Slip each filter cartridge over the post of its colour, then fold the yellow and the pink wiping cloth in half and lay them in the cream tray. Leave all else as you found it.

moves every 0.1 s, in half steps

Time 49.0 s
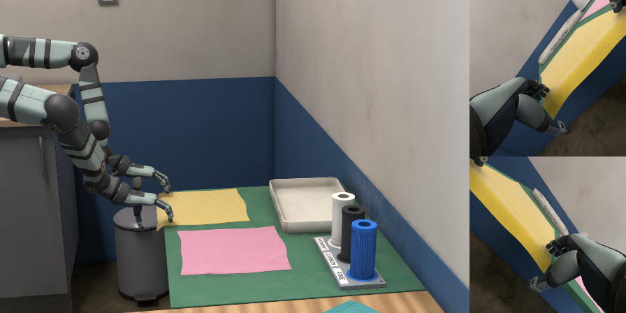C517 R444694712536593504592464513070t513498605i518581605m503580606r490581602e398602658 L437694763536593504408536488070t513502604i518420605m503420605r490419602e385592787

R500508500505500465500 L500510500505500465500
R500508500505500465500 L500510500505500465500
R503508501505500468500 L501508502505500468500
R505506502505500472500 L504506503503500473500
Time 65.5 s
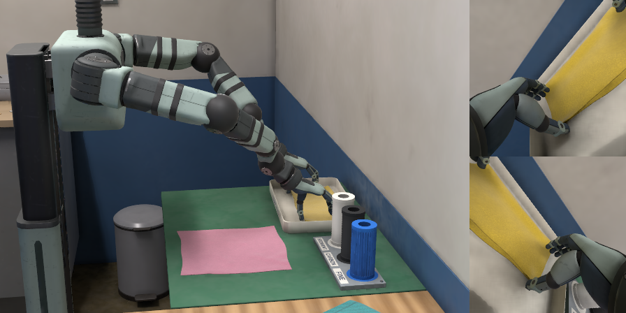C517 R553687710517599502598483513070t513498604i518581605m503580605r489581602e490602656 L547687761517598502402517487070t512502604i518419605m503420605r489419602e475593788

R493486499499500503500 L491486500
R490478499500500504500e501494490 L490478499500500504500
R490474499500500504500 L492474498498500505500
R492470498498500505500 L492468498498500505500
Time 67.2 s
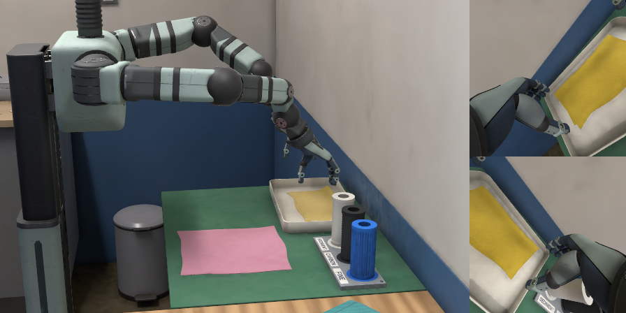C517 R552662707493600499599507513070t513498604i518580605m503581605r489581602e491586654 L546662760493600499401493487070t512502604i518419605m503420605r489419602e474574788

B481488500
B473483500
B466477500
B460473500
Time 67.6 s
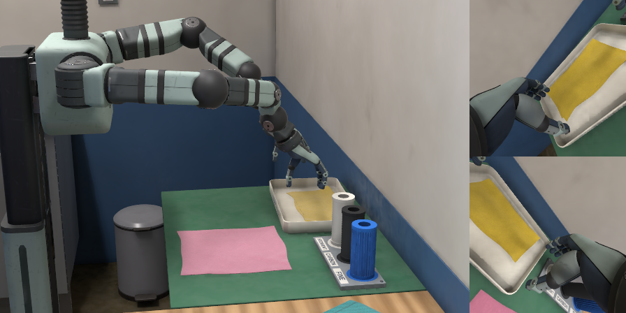C517 R542662699493600499599507513070t513498604i518580605m503581605r489581602e481586645 L535662751493600499401493487070t512502604i518419605m503420605r489419602e464573780

B455471500
B450468500
B447465500
B444463500
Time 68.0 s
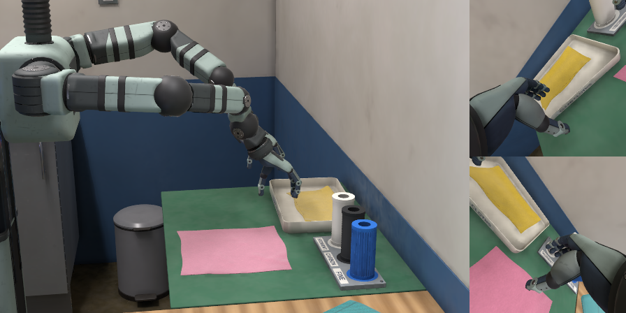C517 R523662682493600499599507513070t513498604i518580605m503581605r489581602e462586629 L516662735493600499401493487070t512502604i518419605m503420605r489419602e445573764

B442462500
B442462500
B444463500
B444464501
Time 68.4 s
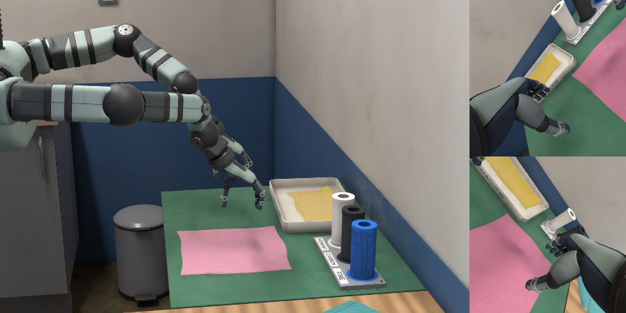C517 R500662662493600499599507513070t513498604i518580605m503581605r489581602e439586610 L493662715493600499401493487070t512502604i518419605m503420605r489419602e422574744

B448466501
B452469500
B457472500
B463476500
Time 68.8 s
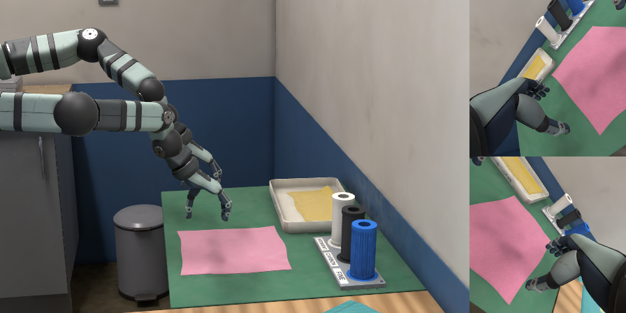C517 R480662646493600499599507513070t513498604i518580605m503581605r489581602e420586593 L473662698493600499401493487070t512502604i518419605m503420605r489419602e403574727

B469480500
B477485500
B484489500
B492495500
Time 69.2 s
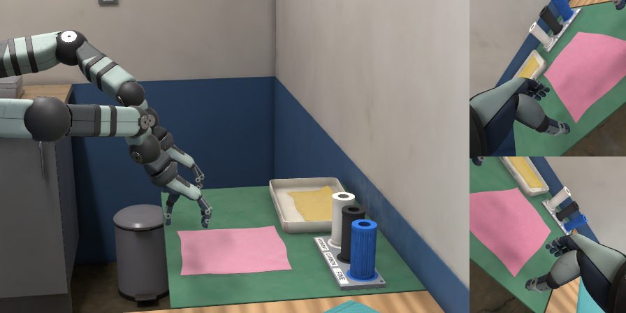C517 R470662638493600499599507513070t513498604i518580605m503581605r489581602e410586585 L464662690493600499401493487070t512502604i518419605m503420605r489419602e393574719

hold
hold
hold
hold
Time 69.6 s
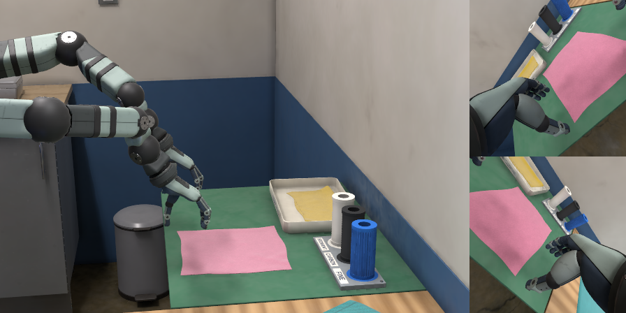C517 R471662638493600499599507513070t513498604i518580605m503581605r489581602e409586585 L464662690493600499401493487070t512502604i518419605m503420605r489419602e392574719

hold
hold
hold
hold
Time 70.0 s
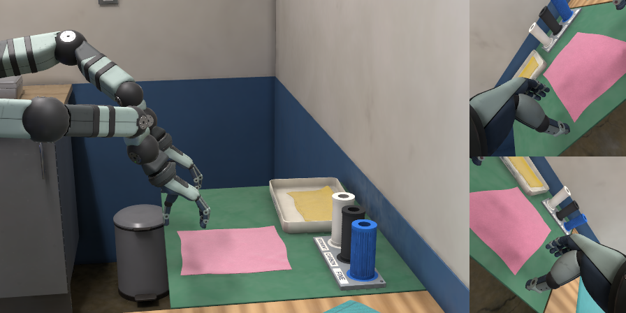C517 R470662637493600499599507513070t513498604i518580605m503581605r489581602e409586584 L463662690493600499401493487070t512502604i518419605m503420605r489419602e392574719

hold
R496502500 L497502499
R492524502 L494524501
R490548506 L493548504
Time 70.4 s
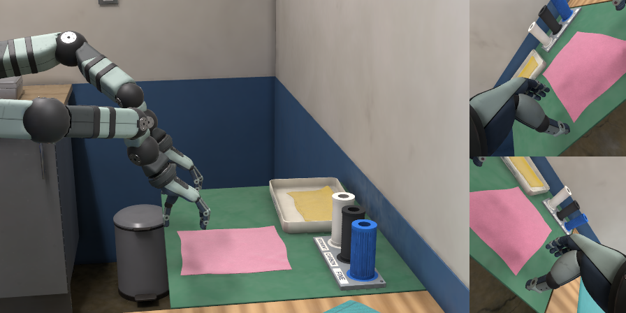C517 R470664638493600499599507513070t513498604i518580605m503581605r489581602e409587585 L463664690493600499401493487070t512502604i518419605m503420605r489419602e393575719

R491564508 L493564504
R491568508 L495568503
R490560506 L495562503
R492548502 L494550501
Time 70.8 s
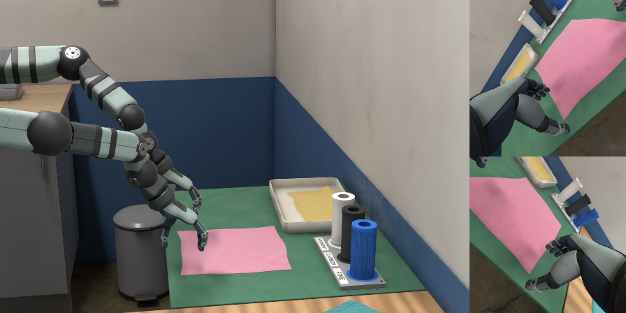C517 R468678639493600499599507513070t513498604i518580605m503581605r489581602e409595588 L463678691493600499401493487070t512502604i518419605m503420605r489419602e394584717

R494544501 L494544501
R496544500 L496542500
R498538501 L497538499
R498530501 L497530499
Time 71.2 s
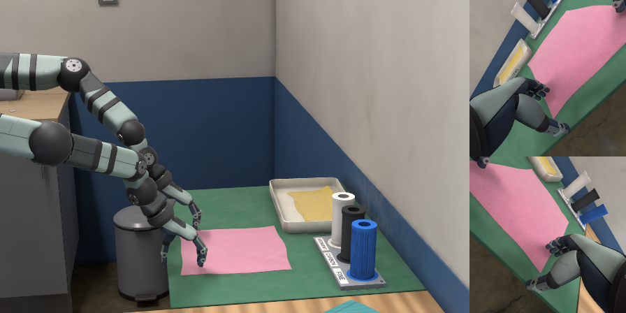C517 R468688640493600499599507513070t513498604i518580605m503581605r489581602e408600591 L462688691493600499401493487070t512502604i518419605m503420605r489419602e394591714

R497516499 L498516501
hold
L497498499
hold
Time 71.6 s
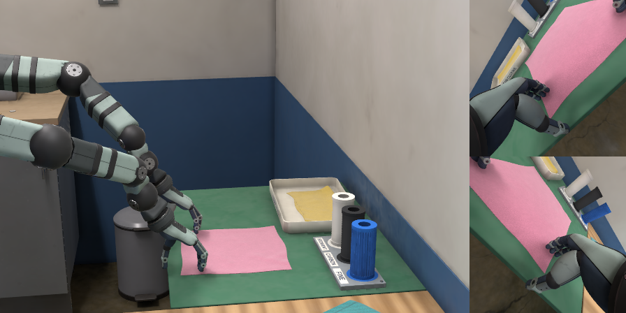C517 R468690640493600499599507513070t513498604i518580605m503581605r489581602e408602592 L462690691493600499401493487070t512502604i518419605m503420605r489419602e394593714

hold
hold
R497500499
L496500500
R495502498 L496502500
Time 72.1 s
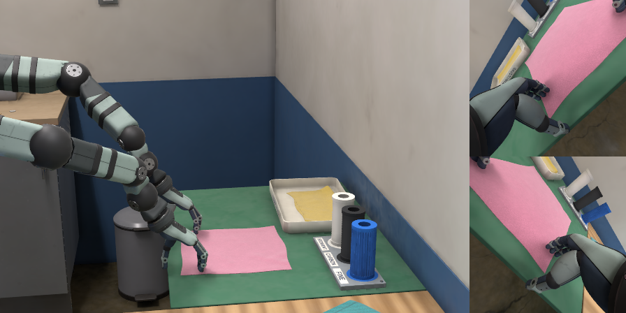C517 R468690640493600499599507513070t513498604i518580605m503581605r489581602e408602592 L462690691493600499401493487070t512502604i518419605m503420605r489419602e394593714

R495504498 L496504500
R492504498 L490504499
R483504498 L478504498
R475504496 L470506496
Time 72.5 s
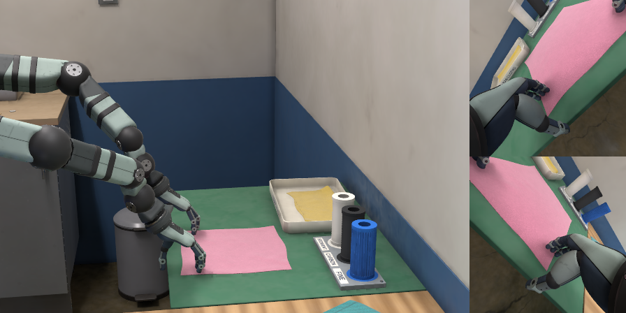C517 R466691640494600499599506513072t513498604i518580605m503585605r489581602e408602591 L460691691494600499401494487072t512502604i518419605m503415605r489419602e394593715

R469504494 L463504496
R465502495m500495501 L459502496m500506501
R465502495m500493501 L460502495m501508501
R465502495m500492501 L460502495m501509501
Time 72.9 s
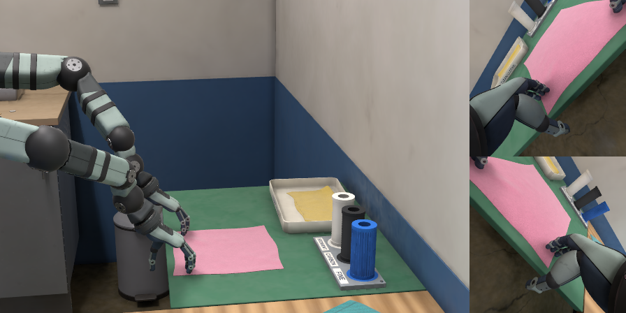C517 R460691639494600499599506513072t513498604i518580605m503584605r489581602e408601587 L453691690494600499401494487072t512502604i518419605m503415605r489419602e393591718

R465504495 L460502495
R467504494m500493500 L460502495m500509500
R467504494m500493500 L463502496m500508500
R472504495m500492500 L470502496
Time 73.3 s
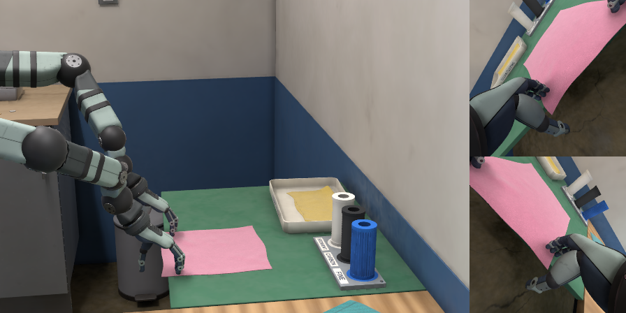C517 R454691638494600499599506513070t513498604i518580605m503582605r489581602e407601583 L446691689494600499401494487070t512502604i518419605m504420605r489419602e392589721

hold
R492502498 L493502499m499505501
Rm500495501 Lm499504501
Lm499503501
hold
Lm500502500
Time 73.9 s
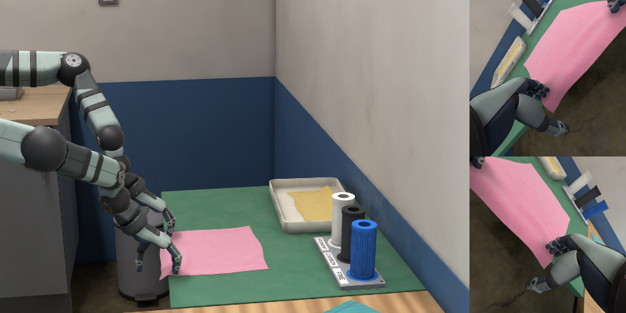C517 R453691638494600499599506513069t513498604i518580605m503579605r489581602e407600582 L445691688494600499401494487069t512502604i518419605m503421605r489419602e392588721

Rm500496501
R495504498501498493500m500497501 L496504500501498493500m500501500
R495506498502498483500m500497500 L496504500502498483500
R495506498502500476500m500498500 L496504500504500475500
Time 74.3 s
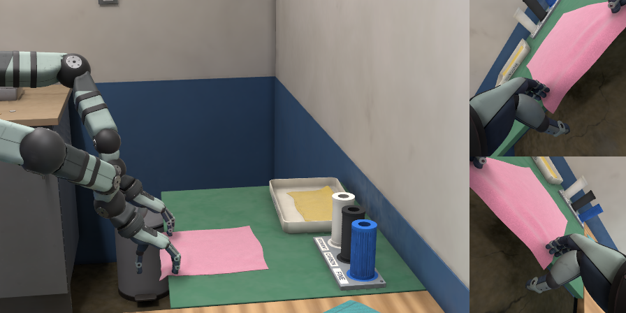C517 R453691638503600500599497514069t513498604i518580605m503578606r489581602e407601581 L445691689503600500401503486069t512502604i518419605m504422605r489419602e392589721

R496506500504500470500 L498506501505500468500m499500500
R498506501505500465500m500501500 L500506500505500465500m500498500
R498506501505500465500m500503500 L500506500505500465500m500497500
R497506499505500465500 L500508500505500465500
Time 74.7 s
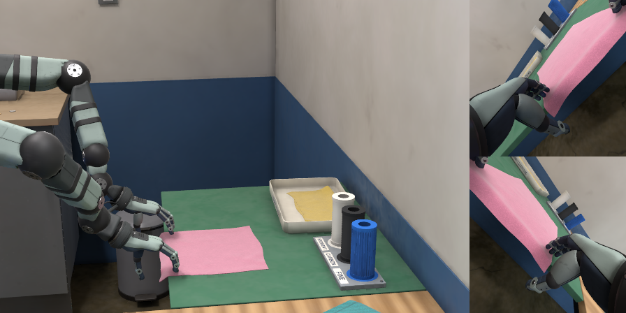C517 R453693638527596504595472514069t513498604i518580605m503579606r489581602e406603581 L446693689528596504405528487070t512502604i518419605m503420605r489419602e392593720

R499508498505500465500 L500508500504498466500
R500510500505500465500e500516546 L500510500504500463500
R501510502505500465500e496524555 L501510502505500465500
R501508502505498465500e493526561 L501508502505500468500
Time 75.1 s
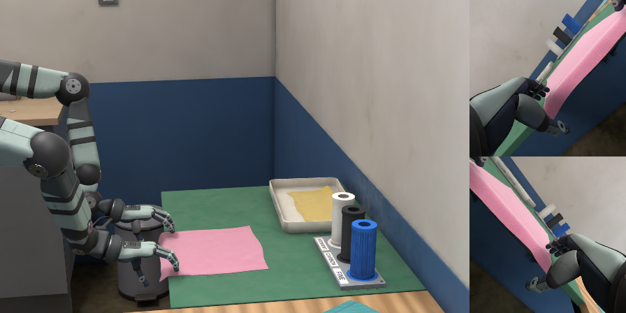C517 R455695638551585507585448512070t513498604i518580605m503580606r489581602e407606590 L448695689552585508416552488070t512502604i518419605m503419605r489419602e393600713

R504506503506498469500 L503506501504500470500
R511504503504500479500 L512506500503500477500
R523502503502500487500 L522504502502500487500
R530502504 L530502504
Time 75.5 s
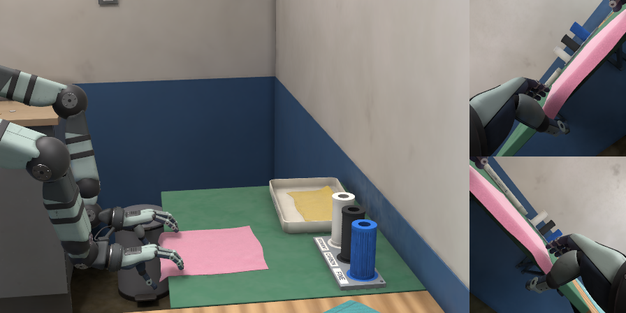C517 R459696639563577509576437512070t513498604i518580605m503580606r489581602e405610598 L452696690563577509424564489070t512502604i518419605m503419605r489419602e392607707

R535500505 L535500505
R524500502 L525500504
R509500500
hold
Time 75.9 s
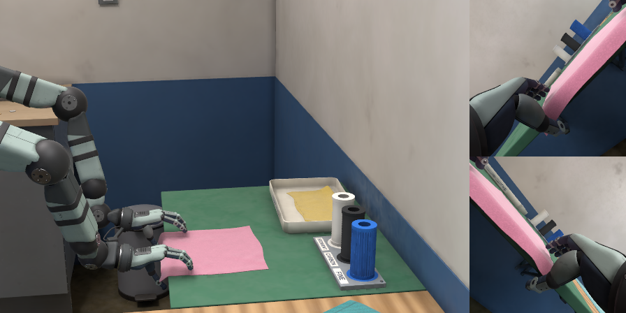C517 R463696639563577509576437512070t513498604i518580605m503580606r489581602e404612598 L456696690563577509423563489070t512502604i518419605m503419605r489419602e392608706

L498496501
Rt500503501r500499500 Lt500498500i500502500m500501500r500502500
R497496499t500506501i500496500m500496500r500495500 L498498501t500494500i500506500m500504500r500506500
Rt500506500 L496498500i500506500m500505500
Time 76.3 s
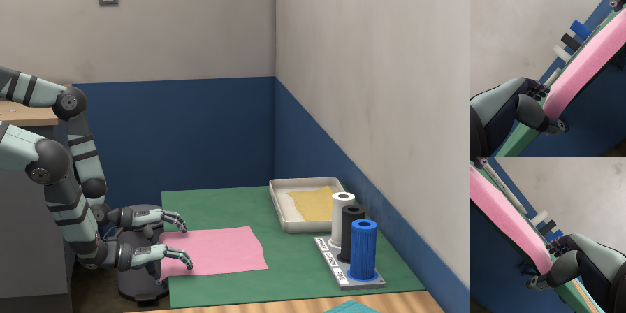C517 R463696639563577509576437511064t513502605i518578606m503578606r490578602e404612598 L456696690563577509423563489064t512499604i518423605m503422605r489422602e392608706

R496496500t500503500i500496500r500495500 L495496498t500494500i500506500m500505500r500506500
R493496499t500503500i500496500m500495500r500495500 L495494498t500494500i500506500m500505500r500506500
R493496499t500504500i500496500r500495500 L493494499t500494500i500506500m500505500r500506500
R493496499i500496500m500495500r500495500 L493496499t500495500i500506500m500505500r500505500
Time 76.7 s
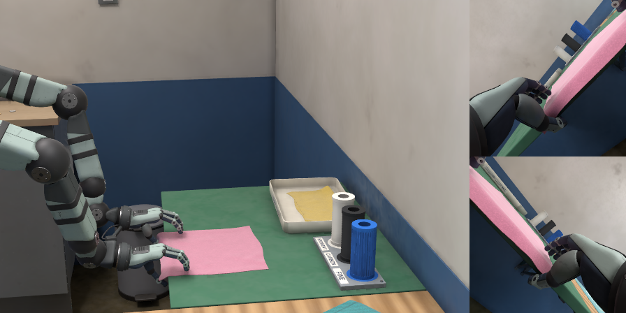C517 R462696639563577509576437511055t513506605i518573605m503573606r490572602e405611598 L455695690563577509424564489050t512492604i518430605m503428605r489429602e392607707

R493494499t500503500i500496500m500495500r500495500 L493496499t500495500i500506500m500505500r500505500
R495494498t500503500i500495500m500495500r500495500 L493496499t500495500i500505500m500505500r500505500
R494496497t500504500m500495500r500495500 L493496499i500505500m500505500r500505500
R492496498i500495500m500494500r500495500 L495496498t500496500i500505500m500505500r500505500
